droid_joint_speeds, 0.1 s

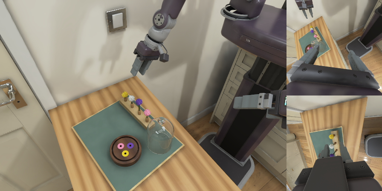R joints 28 -8 95 68 56 -1 10, 398 -372 180, 38 -21 -90, -92 2 -39, 36. L joints 2 35 8 116 54 53 -7, 375 52 299, -20 -65 -73, -69 62 -37, 94. Torso joints 928. Camera 778 92 651, -46 -53 -71, -75 67 -1

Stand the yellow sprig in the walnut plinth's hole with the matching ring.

[0.00, 0.18, -0.05, -0.04, -2.74, -0.14, 2.49, 0.62, 0.00, 0.09, 0.04, -0.05, 0.05, -0.05, -0.08, 0.00, 0.034]
